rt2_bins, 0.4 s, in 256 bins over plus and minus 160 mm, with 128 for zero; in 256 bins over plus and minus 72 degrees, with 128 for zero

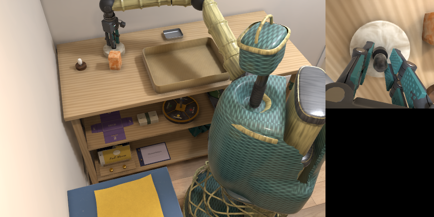R 837 -474 71, 0 1 -100, 25 97 1, 31. Base. Camera 168 898 1201, 18 -64 -75, -97 -26 0

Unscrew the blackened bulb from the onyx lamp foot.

0 128 128 128 128 128 104 183 128 128 128
